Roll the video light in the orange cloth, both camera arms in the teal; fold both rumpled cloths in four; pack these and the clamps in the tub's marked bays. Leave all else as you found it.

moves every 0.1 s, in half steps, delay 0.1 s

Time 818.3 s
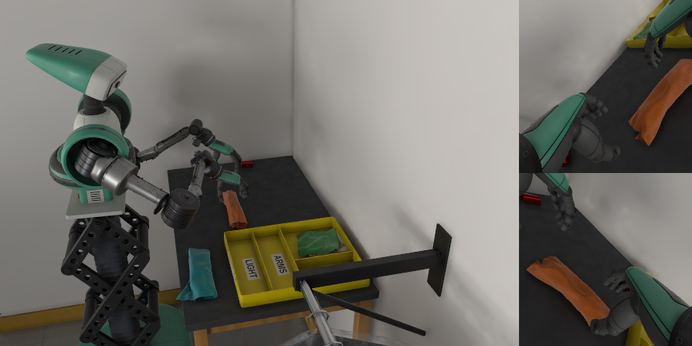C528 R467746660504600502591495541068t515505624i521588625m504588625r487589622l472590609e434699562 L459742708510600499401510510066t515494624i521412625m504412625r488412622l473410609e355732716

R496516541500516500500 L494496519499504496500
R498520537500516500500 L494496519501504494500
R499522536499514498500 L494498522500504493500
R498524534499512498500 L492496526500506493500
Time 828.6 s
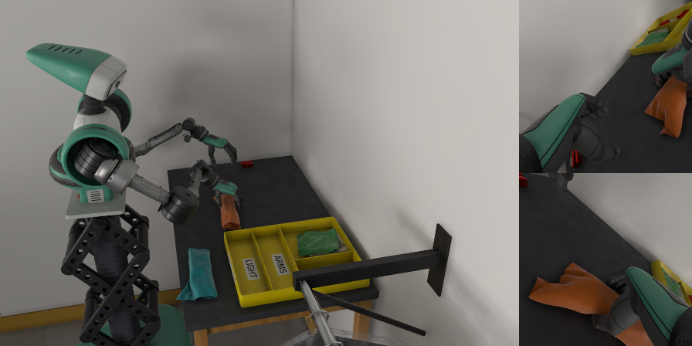C528 R463766675505600501597495522050t515512624i521577626m504577626r488579622l470579611e430709583 L455741721523597495405524520066t515494624i521412625m504412625r488412622l473410609e344730721

Ri500501500
Ri500498501r500501500
hold
hold
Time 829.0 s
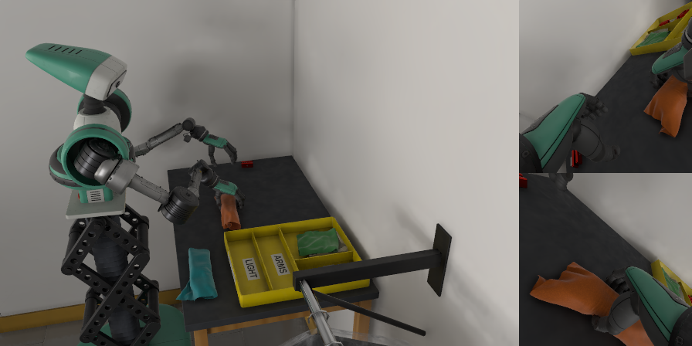C528 R463766675505600501597495522059t515510624i521585625m504584625r488584621l472585609e430709583 L455741721523597495405524520066t515494624i521412625m504412625r488412622l473410609e344730720

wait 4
R500500500
hold
hold
R494500499t500496500i500503500m500503500r500503500l500503500
R490500497i500504500m500504500r500504500l501502500
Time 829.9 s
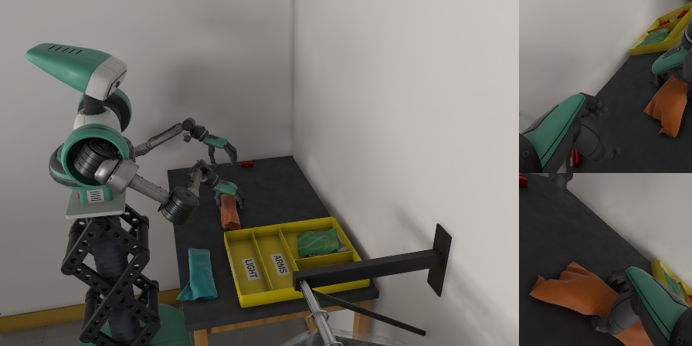C528 R463766675505600501597495522058t515510624i521584626m504584625r488584621l472586609e430709583 L455741721523597495405524520066t515494624i521412625m504412625r488412622l473410609e344730720

R490500493500502500500
R493500490500504500500l500501500
R495500486500506503500
R497500482500506503500
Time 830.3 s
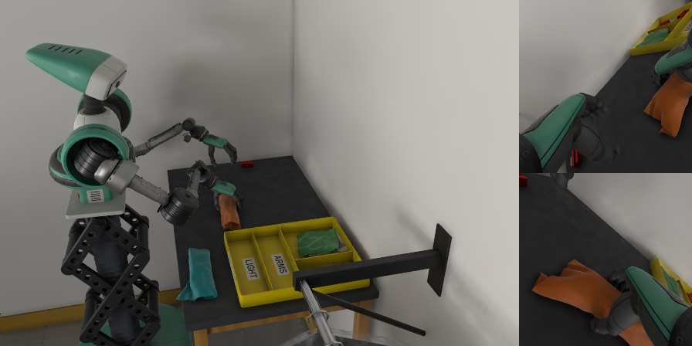C528 R462766673505600501598495521065t515507624i521587626m504587625r488588621l473589609e429709582 L455741721523597495405524520066t515494624i521412625m504412625r488412622l473410609e344730721

R500502477500506503500
R503504478498506501500
R502502486
hold
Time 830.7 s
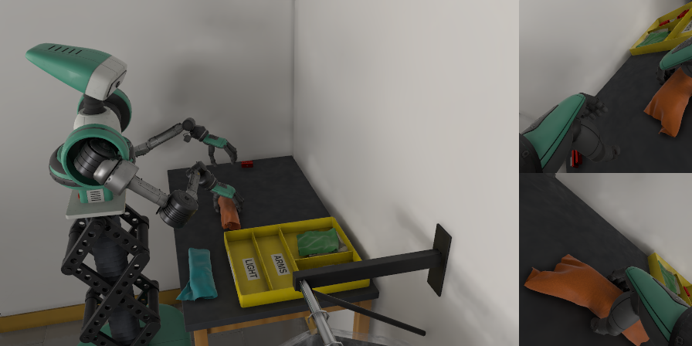C528 R461766670504600501598496517066t515507624i521587626m504587625r488588621l473590609e429710579 L455741721523597495405524520066t515494624i521412625m504412625r488412622l473410609e344730721

hold
hold
Rt500506500i500496500m500495500r500495500l500495500
hold
Ri500496500m500495500r500495500l500495500
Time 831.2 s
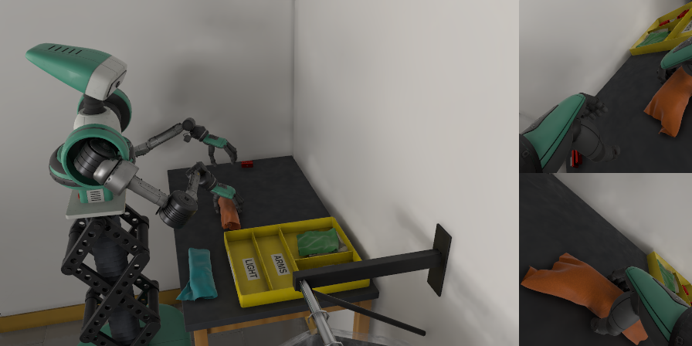C528 R461767669503600500599497516064t515508624i521587626m504586625r488587621l473588609e429710579 L455741721523597495405524520066t515494624i521412625m504412625r488412622l473410609e344730720

Rt500504500i500496500m500495500r500495500l500495500
Rt500504500i500496500m500495500r500495500l500495500
Rt500504500i500495500m500495500r500495500l500495500
Rt500504500i500495500m500495500r500495500l500495500
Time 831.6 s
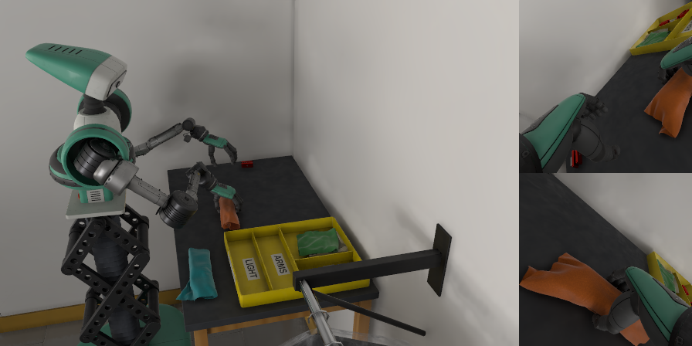C528 R462767669504600500599497516052t515514624i521582626m504580625r488580621l473580609e429710579 L455741721523597495405524520066t515494624i521412625m504412625r488412622l473410609e344730721

Rt500504500i500495500m500495500r500495500l500495500
Rt500504500i500495500m500495500r500495500l500495500
Rt500504500i500494500m500495500r500495500l499495500
Ri500494500m500495500r500495500l499495500
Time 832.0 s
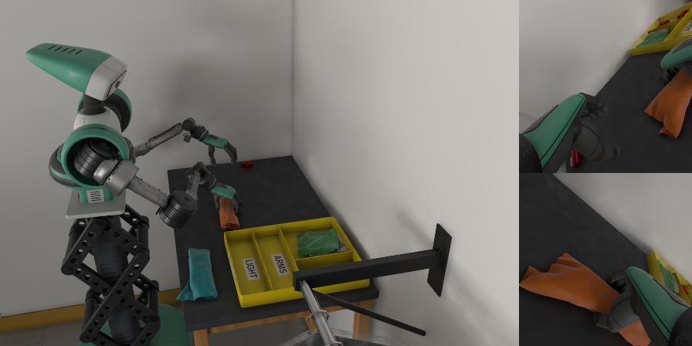C528 R461767669504600500599497516043t515518624i521577626m504575625r488574621l473574609e429710579 L455741721523597495405524520066t515494624i521412625m504412625r488412622l473410609e344730721

Rt500501500i500493500m500494500r500495500l500495500
Ri500493500m500494500r500495500l500495500
Ri500492499m500493499r500495500l500495500
Rt500503500i500491499m500493499r500494500l500495500
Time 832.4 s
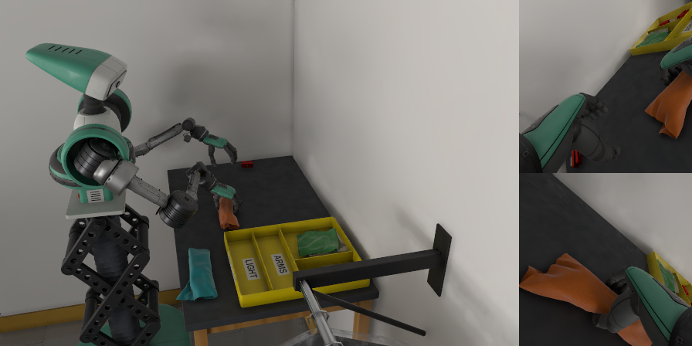C528 R461767669504600500599497517042t515514625i521572626m504571626r487570622l473568609e429710579 L455741721523597495405524520066t515494624i521412625m504412625r488412622l473410609e344730721

Ri500491499m500493499r500494500l500495500
Rt499504499m500494499r500494499l500495500
Rt499504499i500498499m500494499r500493499l500495500
Rt499504499m500494499r500493499l500494500
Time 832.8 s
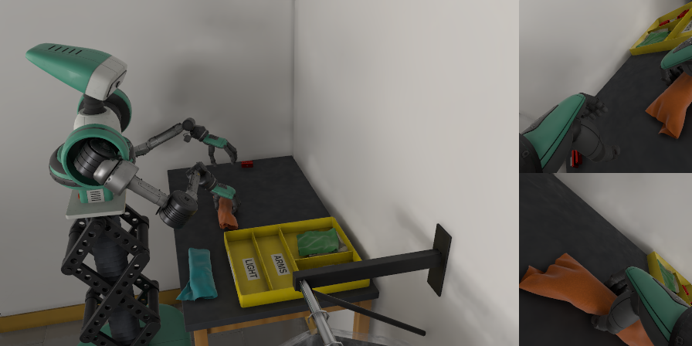C528 R461767669503600500599497517040t516511625i521567626m504564626r487564622l472562609e429710579 L455741721523597495405524520066t515494624i521412625m504412625r488412622l473410609e344730721

Rm501494500l501494500
Rt499505500m501494500r501494499l501494500
Rm500493499r501494499l501493499
Rm500492499r500494499l501493499
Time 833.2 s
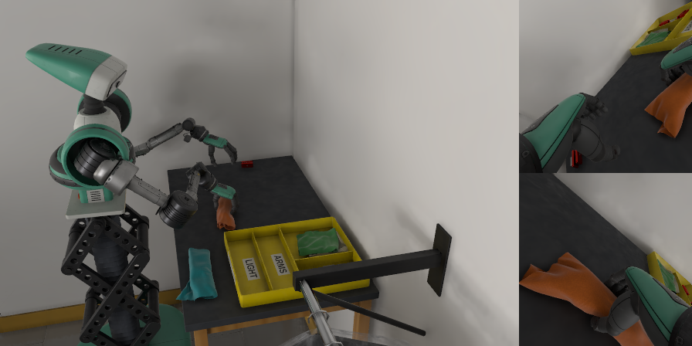C528 R461767669504600500599496517040t516509624i521567625m504560627r487560622l472557610e429710579 L455741721523597495405524520066t515494624i521412625m504412625r488412622l473410609e344730721

Rm500492498r500494499l501494499
Rm501494498r500494499
Rt498514499i500497499m501495497r501499499l501505499
Rt498521498i500493498m501493496
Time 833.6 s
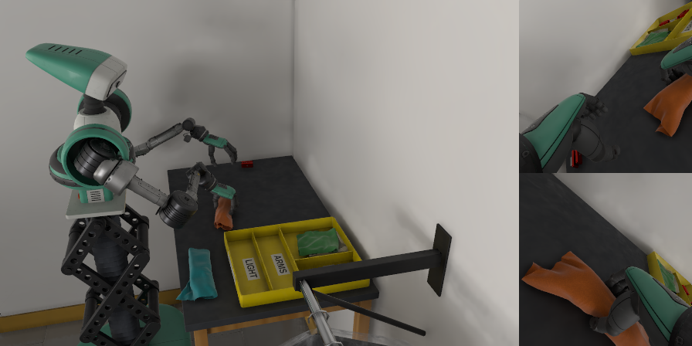C528 R461767669504600500599496517040t518507624i521567625m503558627r487556622l471552610e429710579 L455741721523597495405524520066t515494624i521412625m504412625r488412622l473410609e344730721

Rt499526497i500491498m500491496r501499499
Rr500497499l501501500
Rt499523497i499490498r500496499l501499500
Rm501489496
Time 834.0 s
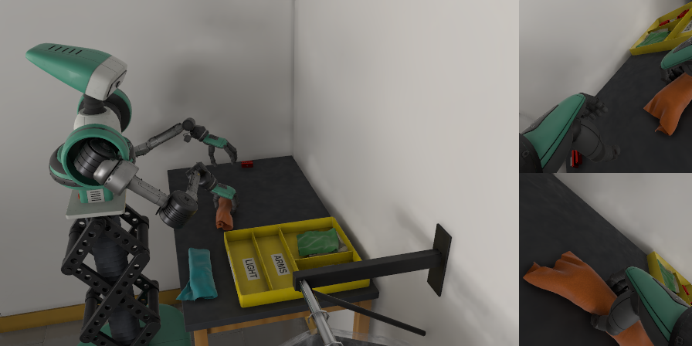C528 R461767669504600500599496516036t517512624i521566625m503559627r487558622l472557609e429710579 L455741721523597495405524520066t515494624i521412625m504412625r488412622l473410609e344730721

Rt499520498i499491498m501490496l500498500
Rt498515499i500494499m501491497r501496499
Rt498513499
Rt498515499r500496499l501498500
